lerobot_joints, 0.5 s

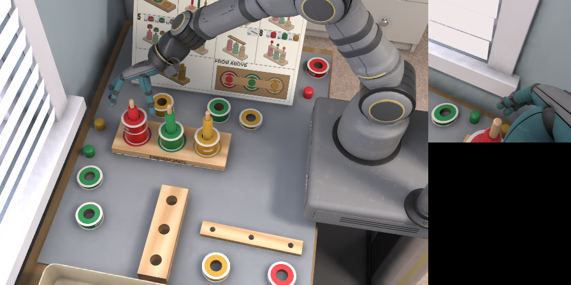R joints 2 30 -9 104 80 30 -61, 577 21 909, 4 48 -88, 100 -8 0, 79, tips 12 -7 104, 20 85 106, 6 85 105. Torso joints 526. Base. Camera 296 720 1848, 8 -56 -83, -99 -16 2
{"j1.pos": 2.2, "j2.pos": 30.3, "j3.pos": -9.4, "j4.pos": 103.5, "j5.pos": 79.9, "j6.pos": 30.5, "j7.pos": -61.2, "grip.pos": 98, "thumb_x.pos": 12.4, "thumb_y.pos": -6.6, "thumb_z.pos": 104.4, "index_x.pos": 19.8, "index_y.pos": 84.8, "index_z.pos": 105.7, "middle_x.pos": 6.0, "middle_y.pos": 84.6, "middle_z.pos": 105.1, "t1.pos": 525.7, "forward.pos": 0.0, "left.pos": 0.0, "turn_left.pos": 0.0}

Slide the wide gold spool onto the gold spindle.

{"j1.pos": 8.7, "j2.pos": 28.3, "j3.pos": -11.5, "j4.pos": 106.6, "j5.pos": 80.2, "j6.pos": 34.7, "j7.pos": -64.7, "grip.pos": 98, "thumb_x.pos": 12.4, "thumb_y.pos": -6.6, "thumb_z.pos": 104.4, "index_x.pos": 19.6, "index_y.pos": 84.7, "index_z.pos": 105.7, "middle_x.pos": 5.0, "middle_y.pos": 84.6, "middle_z.pos": 105.1, "t1.pos": 525.6, "forward.pos": 0.1, "left.pos": 0.0, "turn_left.pos": 0.0}
